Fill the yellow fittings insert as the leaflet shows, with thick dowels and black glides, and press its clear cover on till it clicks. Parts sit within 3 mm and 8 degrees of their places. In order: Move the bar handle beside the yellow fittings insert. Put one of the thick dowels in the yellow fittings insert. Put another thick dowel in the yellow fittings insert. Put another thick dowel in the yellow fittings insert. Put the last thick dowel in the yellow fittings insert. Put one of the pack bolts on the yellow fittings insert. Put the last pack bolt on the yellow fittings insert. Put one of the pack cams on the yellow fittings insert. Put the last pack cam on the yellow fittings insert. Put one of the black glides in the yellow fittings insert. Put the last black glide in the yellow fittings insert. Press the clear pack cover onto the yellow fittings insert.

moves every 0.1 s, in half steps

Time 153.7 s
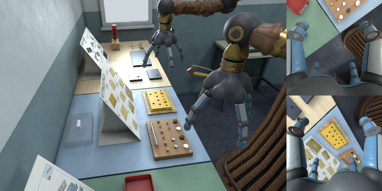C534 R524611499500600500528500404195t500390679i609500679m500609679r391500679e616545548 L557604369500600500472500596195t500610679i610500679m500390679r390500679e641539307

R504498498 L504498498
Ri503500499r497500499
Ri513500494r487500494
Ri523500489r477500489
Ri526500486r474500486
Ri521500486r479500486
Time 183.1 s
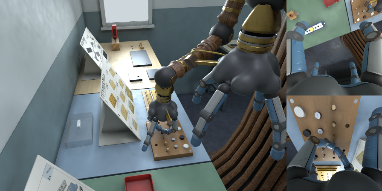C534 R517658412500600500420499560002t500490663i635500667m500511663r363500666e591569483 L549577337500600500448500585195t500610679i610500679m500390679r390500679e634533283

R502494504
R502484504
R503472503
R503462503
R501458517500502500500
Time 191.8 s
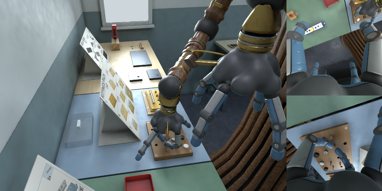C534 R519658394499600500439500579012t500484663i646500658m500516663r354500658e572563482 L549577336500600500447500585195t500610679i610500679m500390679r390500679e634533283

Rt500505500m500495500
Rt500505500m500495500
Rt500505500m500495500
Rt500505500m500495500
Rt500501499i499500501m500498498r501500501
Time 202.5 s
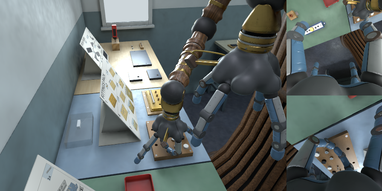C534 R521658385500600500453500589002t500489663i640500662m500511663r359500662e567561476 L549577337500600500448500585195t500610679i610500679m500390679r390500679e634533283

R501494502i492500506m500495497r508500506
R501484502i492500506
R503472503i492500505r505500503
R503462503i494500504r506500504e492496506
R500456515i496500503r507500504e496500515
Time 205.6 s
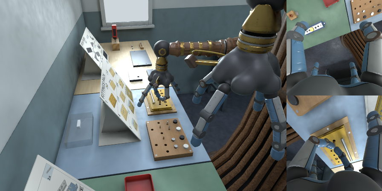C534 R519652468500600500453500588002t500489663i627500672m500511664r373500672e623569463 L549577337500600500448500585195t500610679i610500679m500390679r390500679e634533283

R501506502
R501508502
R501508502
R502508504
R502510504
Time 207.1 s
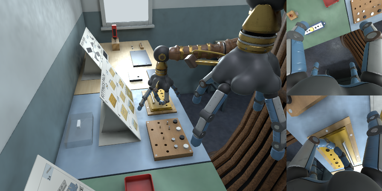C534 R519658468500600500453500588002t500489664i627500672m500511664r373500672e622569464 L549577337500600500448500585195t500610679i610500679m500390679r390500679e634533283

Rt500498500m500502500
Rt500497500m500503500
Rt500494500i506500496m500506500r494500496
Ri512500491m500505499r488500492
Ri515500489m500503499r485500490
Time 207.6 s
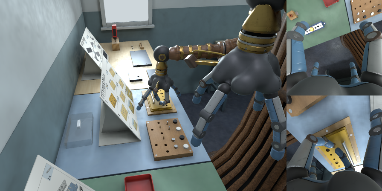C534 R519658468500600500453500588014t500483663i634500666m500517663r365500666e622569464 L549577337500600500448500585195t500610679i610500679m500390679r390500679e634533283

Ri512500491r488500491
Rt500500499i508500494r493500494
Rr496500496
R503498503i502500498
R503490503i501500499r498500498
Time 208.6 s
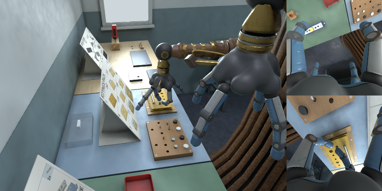C534 R521652458499600500447500585015t500483663i646500658m500517663r355500658e624569463 L549577337500600500448500585195t500610679i610500679m500390679r390500679e634533283

R514496406500484500500e500500496
R516500405499484498500e496500502
R514502410499484498500
R512504420498484501500
R511510433498486501500
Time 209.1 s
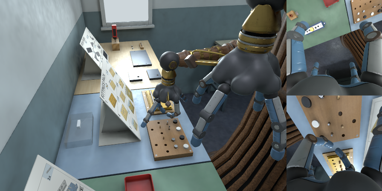C534 R524653433500600501435499576015t500483663i646500658m500517663r355500658e623569463 L549577336500600500448500585195t500610679i610500679m500390679r390500679e633533283

R511516447498490501500
R506520466498494501500
R503520488
R502518499
R501516502
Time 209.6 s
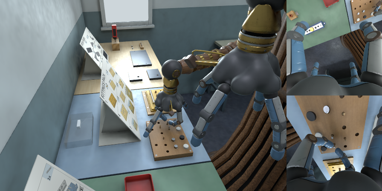C534 R525658427500600501432499573015t500483663i646500658m500517663r355500658e621569465 L549577337500600500448500585195t500610679i610500679m500390679r390500679e633533283

R501510502
hold
R502500504
hold
hold
Rt500505500m500495500
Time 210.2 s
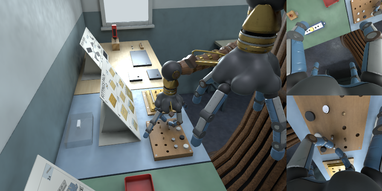C534 R525659427500600501432499573015t500483663i646500658m500517663r355500658e620569465 L549577336500600500448500585195t500610679i610500679m500390679r390500679e634533283

hold
Rt500505500m500495500
Rt500505500m500495500
Rt500505500m500495500
Rt500500499m500498498
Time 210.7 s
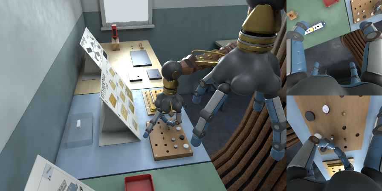C534 R525659427500600501432499573002t500490663i646500658m500512664r355500658e620569465 L549577337500600500448500585195t500610679i610500679m500390679r390500679e633533283

Rt500500498i495500504m500497496r504500504
Ri493500506r505500505
Rt500503499i492500506m500496498r508500506
Rt500503499i492500506r506500505
Ri493500505r504500503
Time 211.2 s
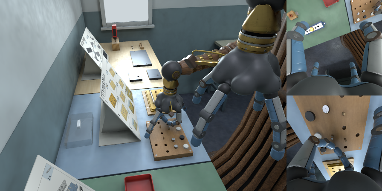C534 R525659427500600501432499573002t500489663i637500664m500511663r362500664e620569465 L549577337500600500448500585195t500610679i610500679m500390679r390500679e633533283

Rr506500504
Ri497500502r504500503
Rr504500502
R501494502
R501484502
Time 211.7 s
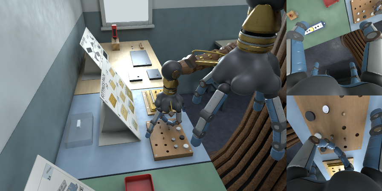C534 R525659427500600501432499573002t500489663i632500668m500511663r368500668e620569465 L549577337500600500448500585195t500610679i610500679m500390679r390500679e633533283

R502472504
R503462503
R502460519
R500466553500506500500
R502478581499510498500e522496481
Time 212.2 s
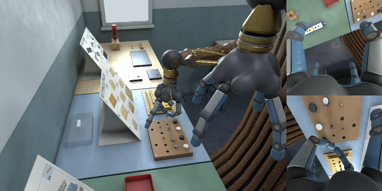C534 R525649434500600500434500575002t500489663i632500668m500511663r368500668e624569463 L549577336500600501448500585195t500610679i610500679m500390679r390500679e634533283

R503490593499512498500
R502496600500512500500
R501498603500512500500
R503500602502512499500
R501498603502512499500
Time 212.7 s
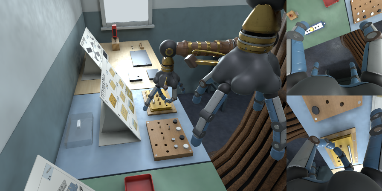C534 R525648461500600499443501582002t500489663i632500668m500511663r368500668e629568460 L549577337500600500448500585195t500610679i610500679m500390679r390500679e633533283

R501498598502512499500
R501500592502510499500
R502502581502508499500e486502504
R502504572500508500500
R503508560500508500500
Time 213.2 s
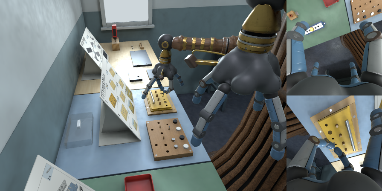C534 R525649484500600499450501587002t500489663i632500668m500511663r368500668e626568461 L549577337500600500448500585195t500610679i610500679m500390679r390500679e634533283

R501512546503506501500
R502516528503504501500
R501518513
R502514504500500500500
hold
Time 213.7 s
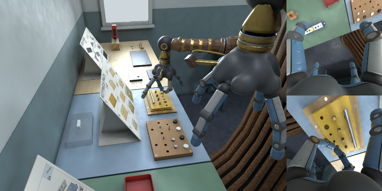C534 R525653489500600500452500588002t500489663i632500668m500511663r368500668e625569463 L549577337500600500448500585195t500610679i610500679m500390679r390500679e634533283

hold
hold
R501504502
R501508502
R501512502
R501516502
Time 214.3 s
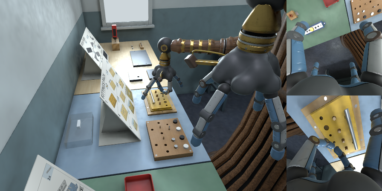C534 R525655488500600500452500588002t500489663i632500668m500511663r368500668e625569463 L549577337500600500448500585195t500610679i610500679m500390679r390500679e634533283

R501516502
R501514502
R499508503
R497502503
R497502499
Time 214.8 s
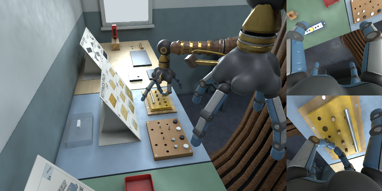C534 R524658489500600500452500588002t500489663i632500668m500511663r368500668e624569464 L549577337500600500448500585195t500610679i610500679m500390679r390500679e634533283

R502502495
R509502496
R512500501
R508500507
R502500510
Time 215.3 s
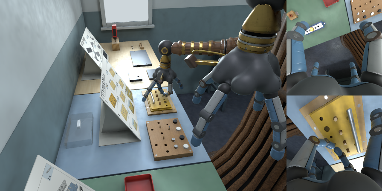C534 R526658488500600500452500588002t500489663i632500668m500511663r368500668e625569463 L549577337500600500448500585195t500610679i610500679m500390679r390500679e634533283

R498502505
R495504498
R497506497
R501506502
hold
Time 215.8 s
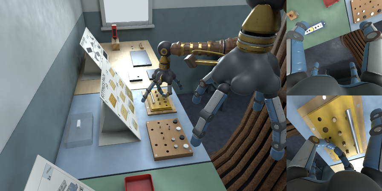C534 R525659488500600500452500588002t500489663i632500668m500511663r368500668e624569464 L549577337500600500448500585195t500610679i610500679m500390679r390500679e634533283

hold
hold
hold
R501502502
hold
R501502502
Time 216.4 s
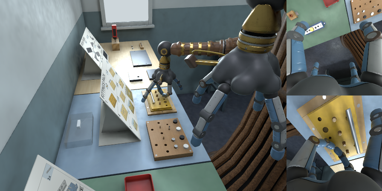C534 R525660488500600500452500588002t500489663i632500668m500511663r368500668e624569464 L549577337500600500448500585195t500610679i610500679m500390679r390500679e634533283

hold
hold
Rm500498499r500500501
Rt500501500m500499500r500500501
Rt500499500m500501500r501500500
Rt500498500m500501500r501500500
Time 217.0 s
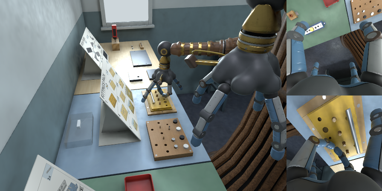C534 R525660488500600500452500588003t500489663i632500668m500512663r368500669e624569464 L549577337500600500448500585195t500610679i610500679m500390679r390500679e634533283

Rt500498500m500502500
Rt500497500m500503500
Rt500495500i502500498m500505500r497500498
Ri508500495r491500494
Ri510500493r490500493
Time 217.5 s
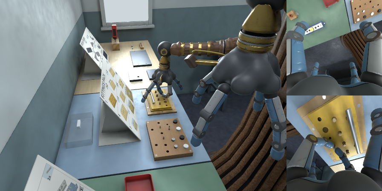C534 R525660488500600500452500588013t500483663i635500666m500516663r365500666e624569464 L549577337500600500448500585195t500610679i610500679m500390679r390500679e634533283

Ri509500493r490500493
Rr494500495
Ri505500496r496500497
R503498501r498500498
R503486501i505500496
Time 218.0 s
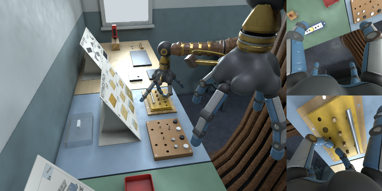C534 R525660488500600500452500588015t500483663i644500659m500517663r355500658e624569464 L549577337500600500448500585195t500610679i610500679m500390679r390500679e634533283

R501474497i502500498
R502472475500496500500
R502476446500492500500i501500499
R502484418500488500500i503500497e511496486
R503492402500486500500e509496487
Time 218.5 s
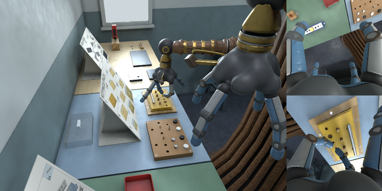C534 R525653477500600500447500585015t500483663i644500660m500517663r354500658e627568461 L549577337500600500447500585195t500610679i610500679m500390679r390500679e634533283

R504496393500486500500e507498492
R501498392500484500500e502500499
R502498394498484501500e497502503
R502498394498484501500e490502507
R503498395498486501500e483504510
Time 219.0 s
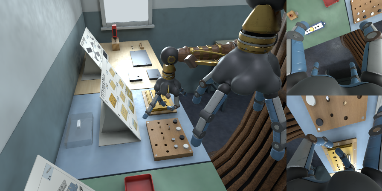C534 R526653446500600501436499576015t500483663i644500660m500517663r354500658e628568461 L549577336500600500448500585195t500610679i610500679m500390679r390500679e633533283

R503498397497486499500e475506514
R502500404497486499500
R501502416498488501500
R502510433496490502500
R502518451496492502500
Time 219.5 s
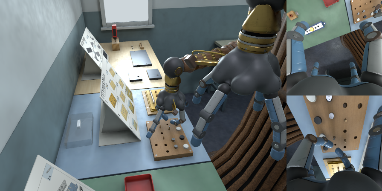C534 R527654421500600501427499568015t500483663i644500660m500517663r354500658e620570465 L549577336500600500448500585195t500610679i610500679m500390679r390500679e633533283

R499520474
R499520494497498499500
R502518504
R502512504
R501506502
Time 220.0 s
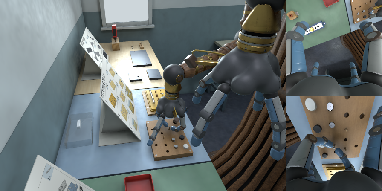C534 R526659418500600500425500567015t500483663i644500660m500517663r354500658e616570468 L549577337500600500448500585195t500610679i610500679m500390679r390500679e633533283

hold
hold
hold
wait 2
R503498503
hold
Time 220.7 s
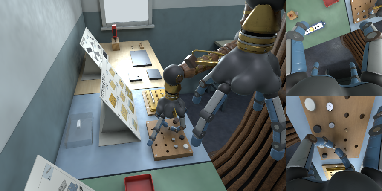C534 R527659418500600500425500567015t500483663i644500660m500517663r354500658e616570468 L549577337500600500448500585195t500610679i610500679m500390679r390500679e633533283

R502498504
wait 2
Rt500503500i502500498m500497500
Rt500505500m500494500
Rt500505500
Rt500505500m500494499
Rt500505500m500494499
